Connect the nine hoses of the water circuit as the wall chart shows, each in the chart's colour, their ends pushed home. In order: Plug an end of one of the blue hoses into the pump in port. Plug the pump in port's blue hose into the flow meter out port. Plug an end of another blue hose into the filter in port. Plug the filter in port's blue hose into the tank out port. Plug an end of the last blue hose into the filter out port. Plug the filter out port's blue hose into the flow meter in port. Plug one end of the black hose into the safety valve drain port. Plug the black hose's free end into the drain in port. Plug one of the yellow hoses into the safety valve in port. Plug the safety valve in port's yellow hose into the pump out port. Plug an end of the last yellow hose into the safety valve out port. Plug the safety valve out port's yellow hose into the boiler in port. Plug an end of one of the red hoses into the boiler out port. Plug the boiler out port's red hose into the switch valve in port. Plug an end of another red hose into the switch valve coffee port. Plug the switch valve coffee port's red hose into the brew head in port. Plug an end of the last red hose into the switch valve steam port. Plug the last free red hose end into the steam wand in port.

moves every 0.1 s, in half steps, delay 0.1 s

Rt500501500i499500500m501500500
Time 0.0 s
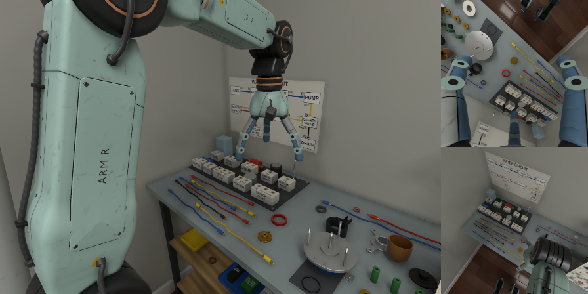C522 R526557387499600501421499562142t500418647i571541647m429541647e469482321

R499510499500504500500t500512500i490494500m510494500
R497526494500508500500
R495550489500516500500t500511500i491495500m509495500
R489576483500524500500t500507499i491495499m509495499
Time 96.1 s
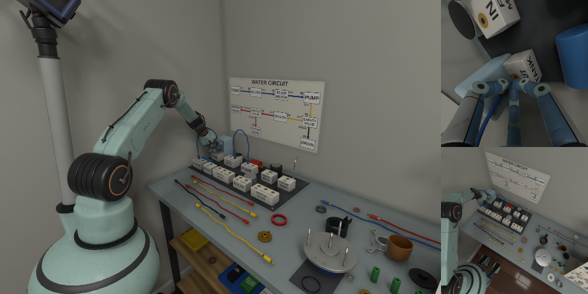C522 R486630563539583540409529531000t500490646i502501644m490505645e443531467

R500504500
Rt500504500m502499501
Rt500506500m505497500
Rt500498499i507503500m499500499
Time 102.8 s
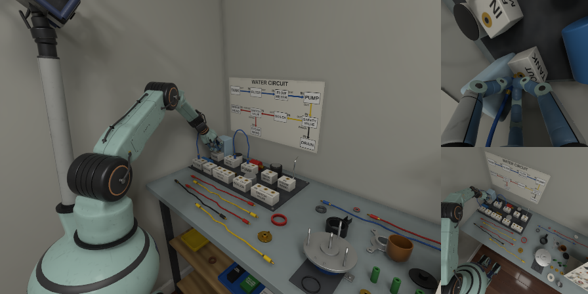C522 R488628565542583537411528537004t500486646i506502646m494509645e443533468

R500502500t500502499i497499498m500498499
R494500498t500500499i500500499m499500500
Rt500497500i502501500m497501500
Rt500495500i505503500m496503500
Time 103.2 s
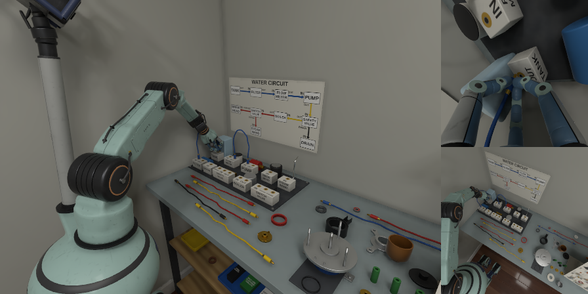C522 R488629565542583537411528537005t500486646i505502645m493509645e442533468

R498494499t500492501i511507501m492502501
R498484499t500496501i511507501m492501501
R499474502499498502500t500498501m493500501
R499468502498498503500i504503501
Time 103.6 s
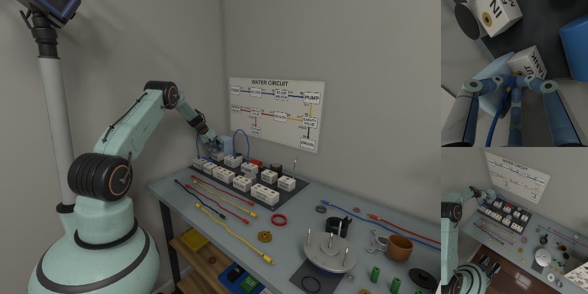C522 R487627564542583537411528537020t500480646i514507646m486511646e442532467

R500466500495496504500t500499500i502502500
R500464500495494504500
R503462502495492506500i501501500
R503464502494490508500
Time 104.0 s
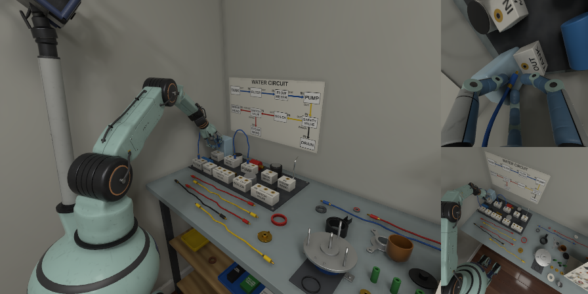C522 R487620565539585536410527533025t500479646i518510646m483511646e442529466

R505470504494492508500
R505478504495494506500
R503488502t500498501
hold
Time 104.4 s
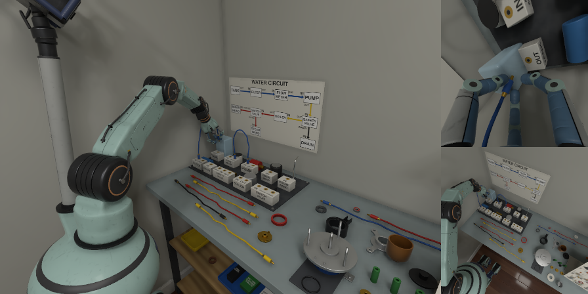C522 R488614565533588535407524526026t500479646i518510646m482511646e444528465

hold
hold
hold
hold
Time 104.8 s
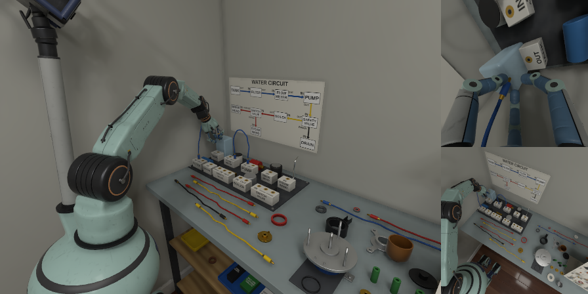C522 R488614565533588536407524526026t500479647i518510646m482511646e444528465

R500498500498500499500
R500498500500498497500
R500500500500496493500
R502500501503494490500
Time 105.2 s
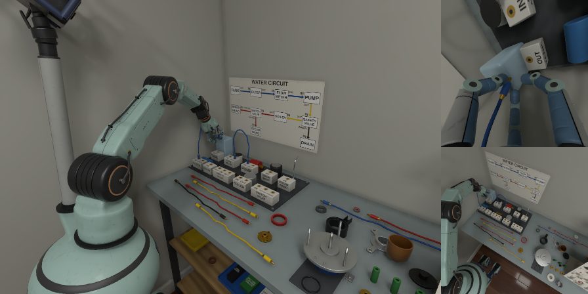C522 R488613565534587536407526525026t500479647i518510646m482511646e443527465

R502500501503492490500
R502500501503492490500
R502500501503492490500
R500502500503492490500
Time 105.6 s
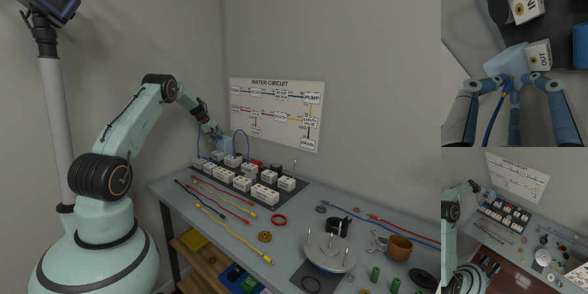C522 R489613566539583540408533521026t500479647i518510646m482511646e443525464

R500500500503494492500
R500500500502494494500
hold
hold
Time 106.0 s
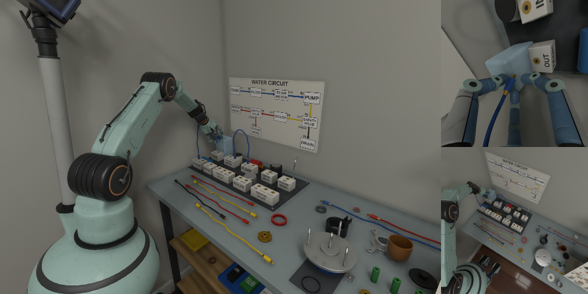C522 R489613566542580543409538517026t500479647i518510646m482511646e442524463

hold
R502500501
R503498502503500500500
R506498505505500496500
R506498505504500495500
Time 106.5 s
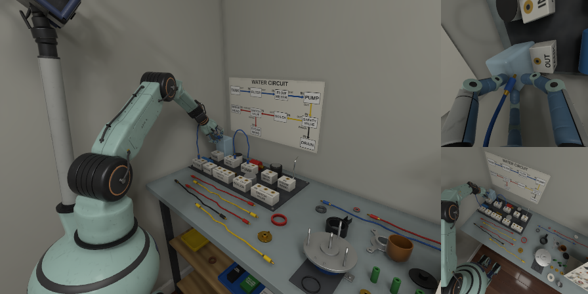C522 R489613566542579544409539517026t500479647i518510646m482511646e442524463

R505498504504500495500
R503498502
hold
R502500501
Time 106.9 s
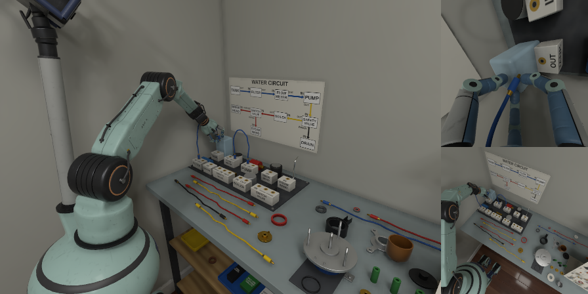C522 R490613567544577546411541518026t500479647i518510646m482511646e442524463

hold
R500500500
hold
R498496499
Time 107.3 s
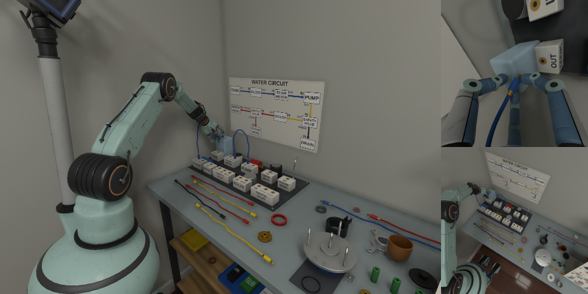C522 R490613567544577546411541518026t500479647i518510646m482511646e442524463

R497494498
hold
hold
Rt500505500i496498500m504497500
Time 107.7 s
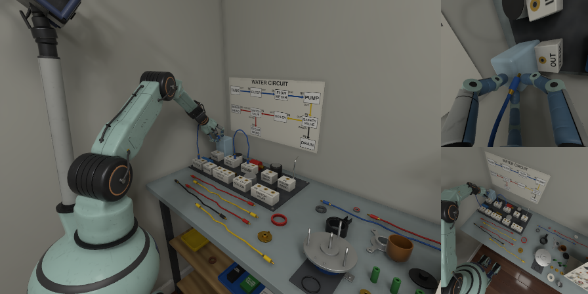C522 R490612567544577546411541518026t500479647i518510646m482511646e442523463

hold
Rt500505500i496498500
Rt500505500i499500500m504497500
Rt500505500i501500500m504497500
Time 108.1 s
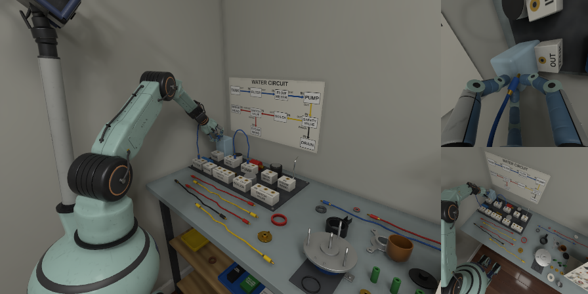C522 R490612567544577546411541518018t500483647i515509647m486508647e442523463

Rt500505500m504497500
Rt500500499m505497500
Rt500504498i495497498m504497498
Rt500511494i485491492m513492491
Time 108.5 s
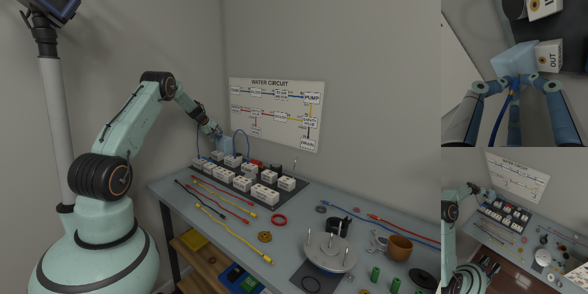C522 R490612567544577546411541518014t500487647i517510647m489506647e442523463

Rt500516492i479488488m517490488
hold
Ri482488489m515492490
Ri483488489
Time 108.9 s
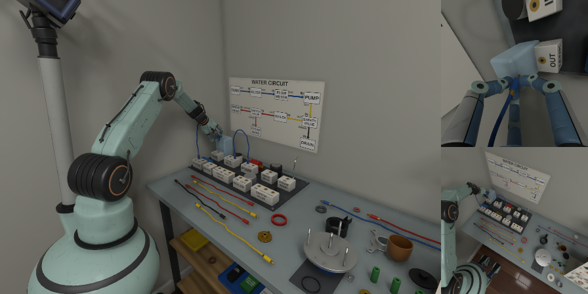C522 R490612567544577546411541518009t500489646i514509646m492505645e442523463

hold
Rm515491490
hold
R497500498499502502500
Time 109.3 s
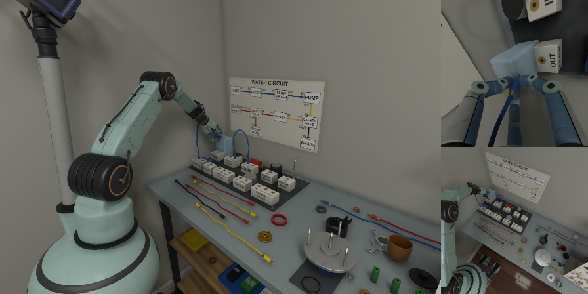C522 R490612567544577546411541518009t500489646i514509646m492505645e442523463

R492500494498504506500
R489502492496506512500
R488506489494508515500i484487489
R494516495491512518500
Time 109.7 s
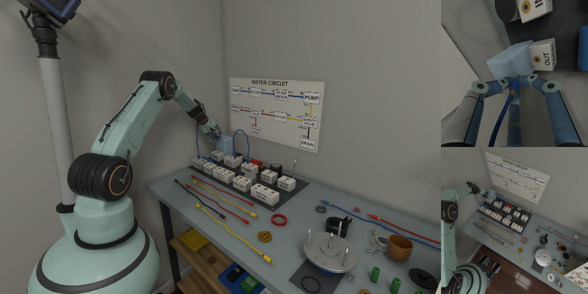C522 R488612565541580543409536520009t500489646i514509646m492505645e442523462

R498528503490512520500
R501534506492508517500
R501534506496506512500
R502534504
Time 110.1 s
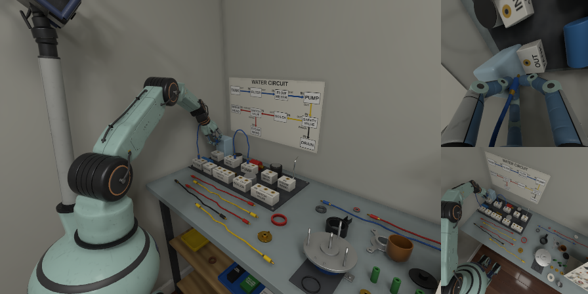C522 R487618565533587535407525525009t500489646i514508646m492505645e443529465

R502532501
R502526501
R502518501
R500510500i483487489m514491491
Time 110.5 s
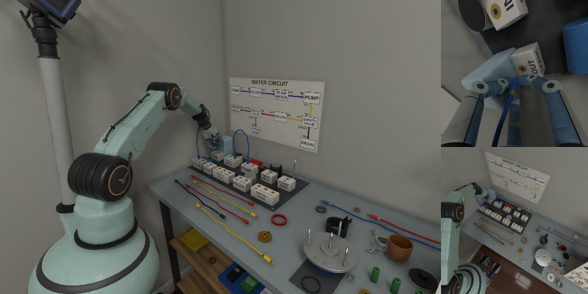C522 R488625566532588535406524526009t500489646i514508646m492505645e444533467

hold
hold
hold
R501506496504500505500t501515492i481487487m514491490
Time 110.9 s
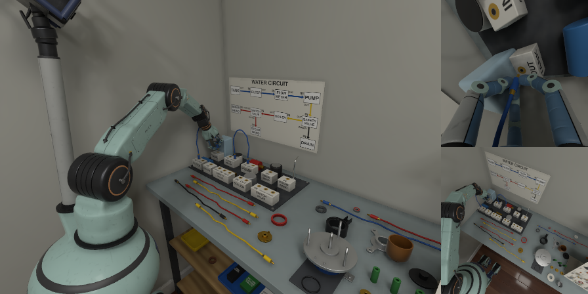C522 R488625566532588535406524526009t500489646i514508646m492505645e444534468

R503510492507500510500
R503510492508498509500
R501510496507498508500
R500508500
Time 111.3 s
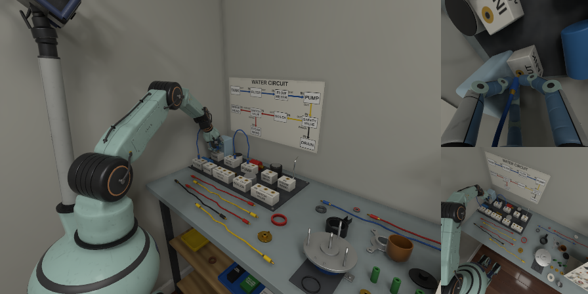C522 R488627565527588539405518526008t500489646i514508646m493505645e446532466

R500506503502500501500
R501506506
R502506504
R502508501
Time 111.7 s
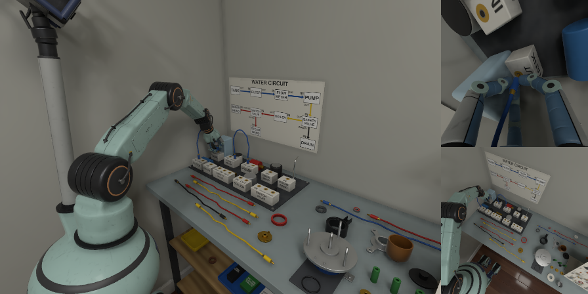C522 R488629565526588540405516526008t500489646i514508646m493505645e447533466

R503508500
R503506500
R504506498t501516491i479485486m514490490
Rt501518489i477483483m517488488
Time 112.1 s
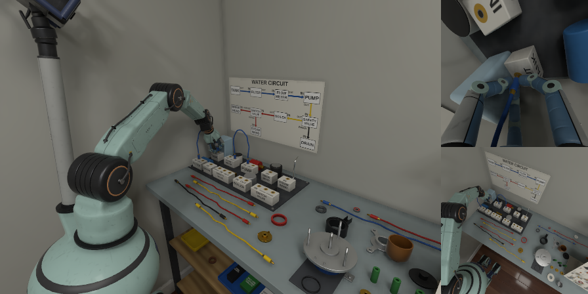C522 R488630565526588541405516526008t500489646i514508646m493504645e447534467

Rt501520487i475482480m520487485
Rt501521487i474481479m521487484
Rt501521487
Rt501521487
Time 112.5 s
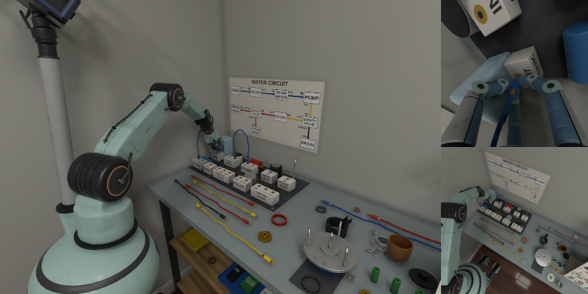C522 R488630565526588541405516526007t500490645i514508645m493504644e447534467

R503510500
R503516500t501521487m520487485
R503518500t501521487m520488485
R503520500t501521486
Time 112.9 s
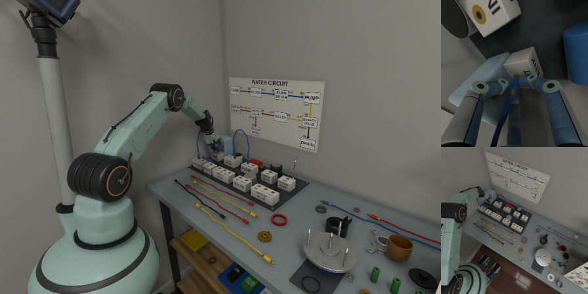C522 R488631565526587541405516526007t500490645i513508645m492504644e447534467

R503520500t501521487i475481480
Rt501521487
Rt501521487
Rt501521488m521489486
Rt501521487
R501510498t501521487
R500502500t501516491i481486487m516492490
R500500500t500506497i493494496m506497497
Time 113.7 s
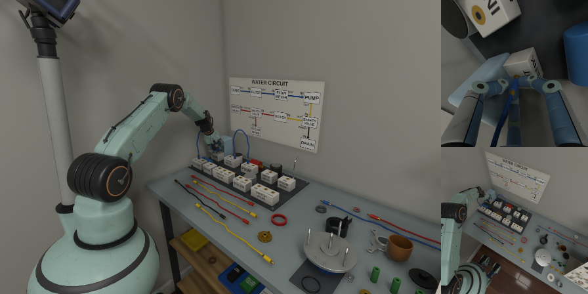C522 R488631565526587541405516526007t500490645i513508645m492503645e447535467

Rt500499500i501500500m499500500
Rt500497500i502501500m497501500
Rt500497500
hold
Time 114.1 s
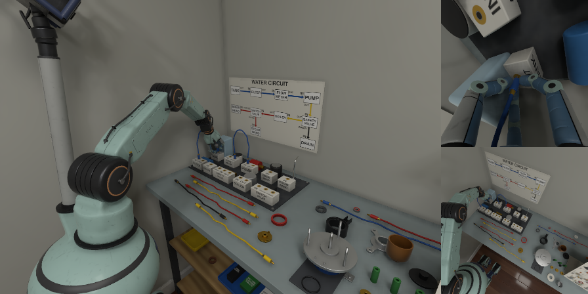C522 R488631565526588540405516526011t500488645i514509645m490505645e447534467

Ri502501500
Rt500498500
hold
R500496497t500497501
R498488496i503501501
R500476497i500500501
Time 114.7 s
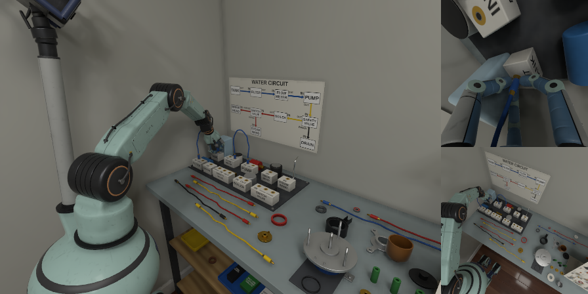C522 R488630565526588540405516526014t500486645i515510645m489505645e447534466

R500468497i497498500
R498478499t500501500i496498500
Rt500499500m499501500
R500500500i500500501m497503501
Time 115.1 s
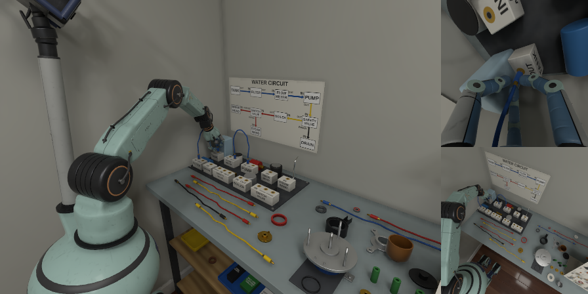C522 R488625564526588541405516527014t500484646i514509645m489505645e447531465

Rt500498501i502500501m496503501
hold
hold
R497498500t500499500
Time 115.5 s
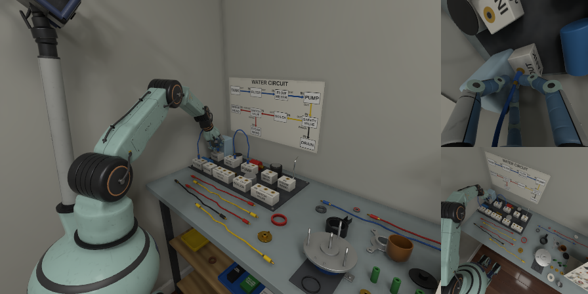C522 R488625564526588540405516526018t500483646i515509646m485508646e447531465

R496498502t500505500i497498500m503499500
Rm503499501
Ri496498500
Rt500505500i496498500m504498500
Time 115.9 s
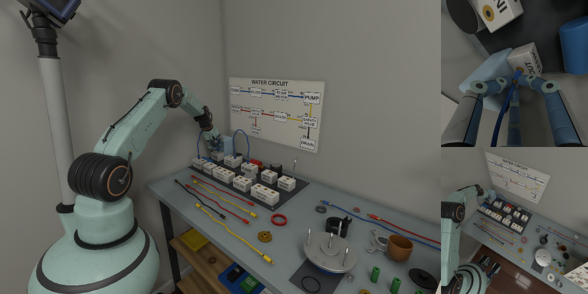C522 R487625565526588540405516526013t500487647i513507646m487508647e447530465

Rt500505500i496498500m505497500
Rt500505500i501500500m505497500
Rt500499500m505497500
Rt500499499m506497499
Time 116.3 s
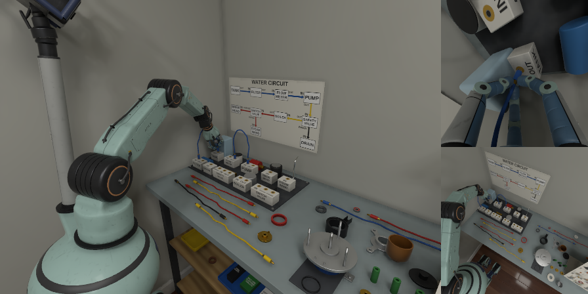C522 R487625565526588541405516526008t500490648i512508647m490506648e447530465

Rm507496499
Rt500503499i499499500m503498499
Rt500509496i492496496m509495494
Rt500514494i485492492m515492489
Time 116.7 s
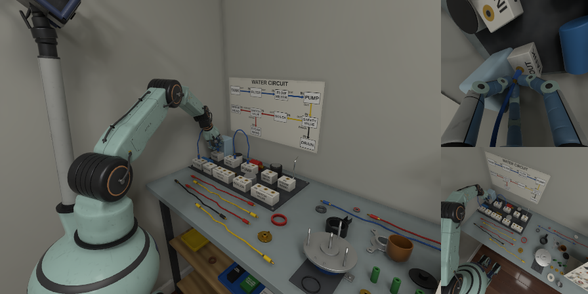C522 R487625565526588540405516526008t500488647i513507647m493504648e446530465

Rt500516492i482490489m519489486
hold
R500502500m518488487
R500504497i484490490
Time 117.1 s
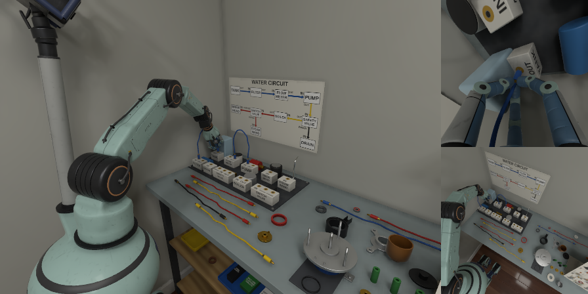C522 R487625564526588540405516526005t500491647i511507646m493505647e447530465

R500510497t500515492i483489489m519487486
R501518498t500517490i481488487m521486484
R501526498t500519489i479487485m523485481
R502532501t500519488m524484480
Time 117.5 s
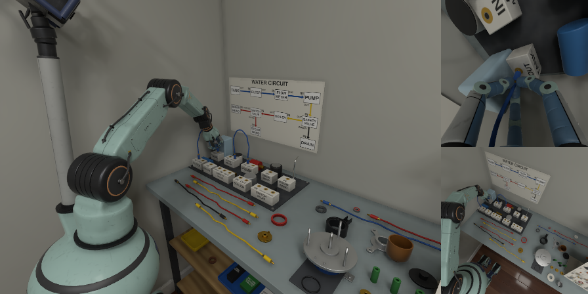C522 R487626564526587541405516526004t500491646i510507645m493506647e447530465

R503536502i479487485
Rt500519489m524484481
hold
hold
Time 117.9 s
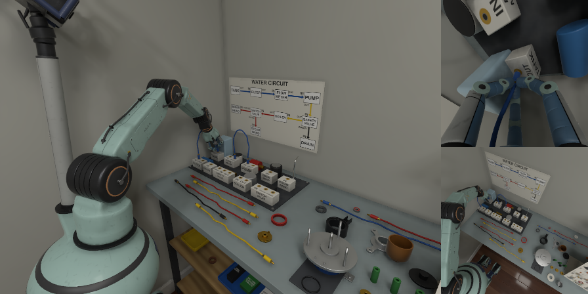C522 R487626564526587541405516527004t500491646i509506645m493506647e447531465

R503522502
R505512504
R506510505
R508512506
R506520505
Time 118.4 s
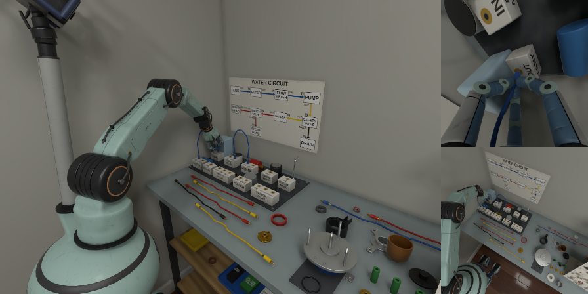C522 R487626564526588541405516526004t500491646i510507645m493506647e447530465

R506528505
R505536504
R505540504
R505536504
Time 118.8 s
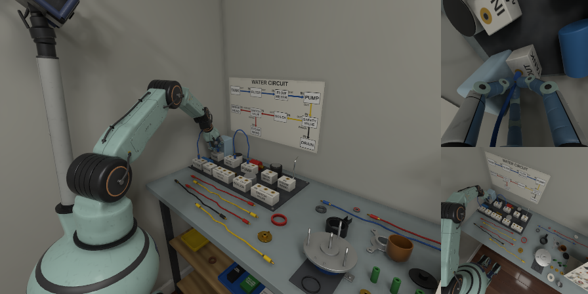C522 R488627564526587541405516526004t500491646i510507645m493505647e447532466

hold
hold
R503540502
R503544502
hold
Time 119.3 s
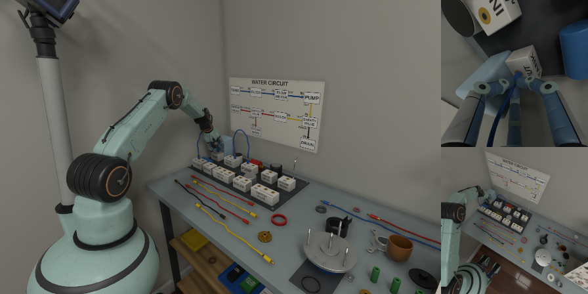C522 R488627564526587541405516526004t500490646i509507644m493505647e447532466

R505540504
R505522504
R504504501
R504502501t500513492i486491491m517490487
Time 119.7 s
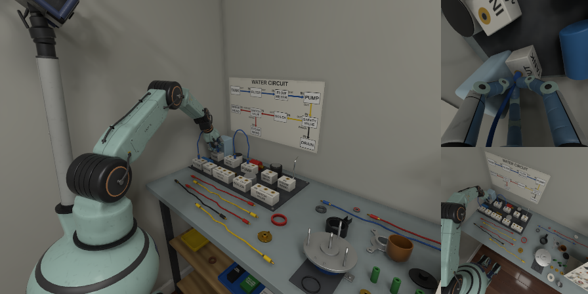C522 R488627564526587541405516526004t500490646i509507645m493505647e447532466

R503502502t500500498i498498498m502498496
Rt500491500i506503501m492504499
Rt500490500i508503501m490505500
Rt500490501i509504503m489506501
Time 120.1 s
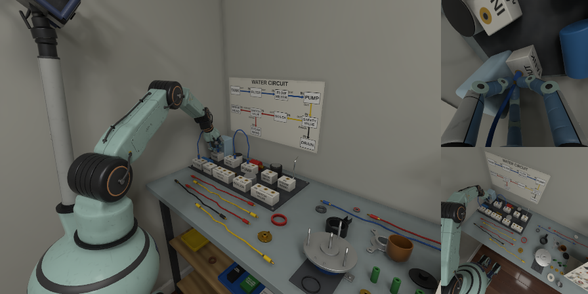C522 R488627564526588540405516526008t500488646i510507644m491505646e447532466

Rt500495501i505502502m494503501
Rt500495502i501501501m498501501
R500498497
R487492480
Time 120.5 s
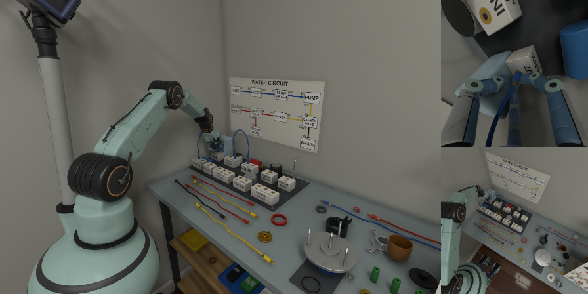C522 R488627564526588540405516526024t500482646i518510647m482510647e447532466

R479488461498500499500t500496501
R496488449488500493500t500501500m501500500
R518492446477500487500
R533496447474500485500
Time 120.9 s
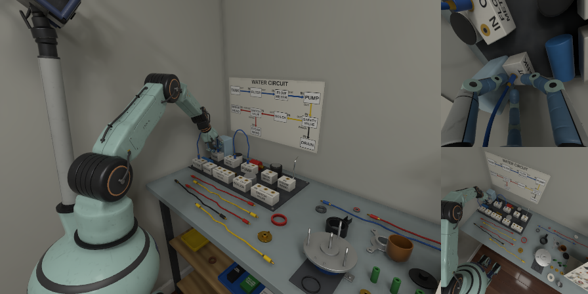C522 R486625557528588537405519526026t500478647i517510647m482510647e446525462

R535496447472502484500
R534496445470502483500
R529496449472500484500
R519498469483500490500
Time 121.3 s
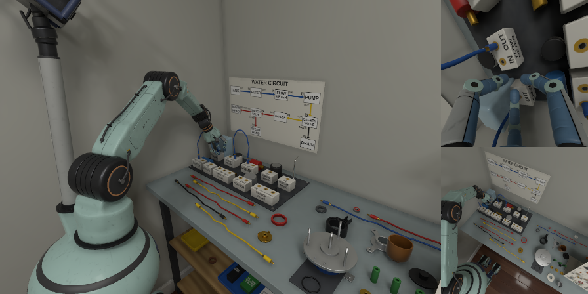C522 R493624545539590519409535521024t500480647i517510647m483510647e446523461

hold
hold
hold
hold
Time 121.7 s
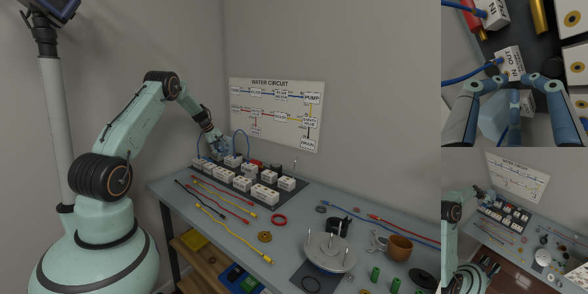C522 R496624541543590512410540518024t500480647i517510647m483510647e446523461

R496496489502510504500
R490492477507522508500
R480484460510540513500
R473478447514554518500
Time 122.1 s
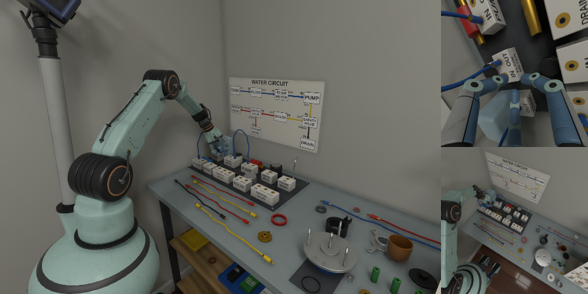C522 R495623538541591511411537526024t500480647i517510647m483510647e445521460

R469476439514564521500
R466476436514568521500
R464474435513570520500
R461474435511572518500
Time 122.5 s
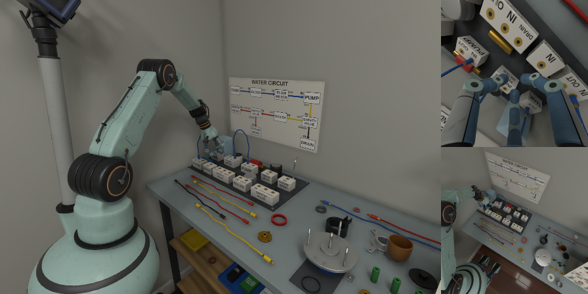C522 R488618526532595505428521566024t500480647i517510647m483510647e444512453

R464476438508572519500
R470476437508574519500t500502499i498499499m502499499
R486474439508574516500t500502500i499499500m501499500
R502472441508574513500i499499500
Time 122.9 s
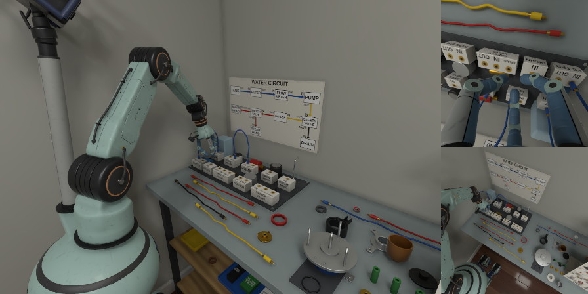C522 R480613512520598499471507595024t500480647i517510647m483510647e443503444

R517472448509574512500
R527472451507574510500
R533472450507574510500
R531474449507572508500
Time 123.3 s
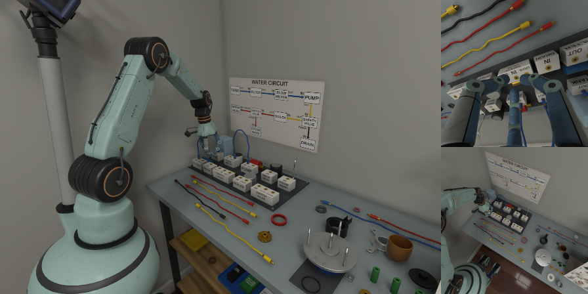C522 R483607500509600497526501597021t500482647i516509647m484509647e444497436

R529474452507570508500
R527474458507564508500
R521480466502550507500
R514488478502532504500
